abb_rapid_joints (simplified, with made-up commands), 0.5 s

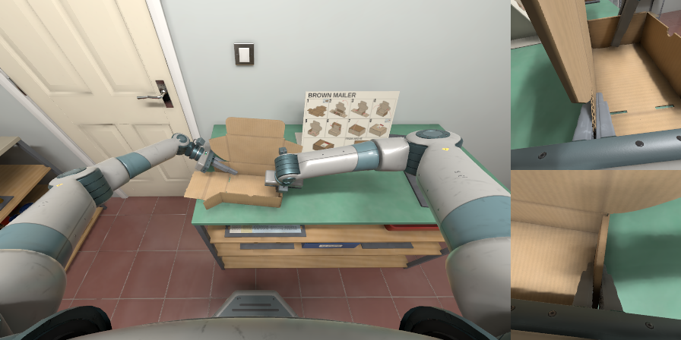R joints 75 29 -104 115 48 -80 101, 566 -104 18, 34 -4 -94, -11 -99 0, 9. L joints 59 33 -77 64 129 -61 -90, 663 96 20, -9 -83 -55, -99 10 1, 3. Torso joints 764. Base. Head 0 50. Camera 130 0 665, 64 0 -77, 0 -100 0
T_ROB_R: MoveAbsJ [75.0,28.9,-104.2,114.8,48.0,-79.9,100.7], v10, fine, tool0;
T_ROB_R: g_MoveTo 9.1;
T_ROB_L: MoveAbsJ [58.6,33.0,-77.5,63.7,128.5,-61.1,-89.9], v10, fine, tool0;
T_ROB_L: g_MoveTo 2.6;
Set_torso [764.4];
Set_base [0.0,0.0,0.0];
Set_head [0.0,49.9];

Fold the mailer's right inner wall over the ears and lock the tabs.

T_ROB_R: MoveAbsJ [74.6,28.8,-104.3,114.0,48.0,-79.0,100.1], v10, fine, tool0;
T_ROB_R: g_MoveTo 0.0;
T_ROB_L: MoveAbsJ [58.5,33.2,-77.8,64.5,127.9,-60.5,-89.2], v10, fine, tool0;
T_ROB_L: g_MoveTo 22.9;
Set_base [0.1,0.0,0.0];
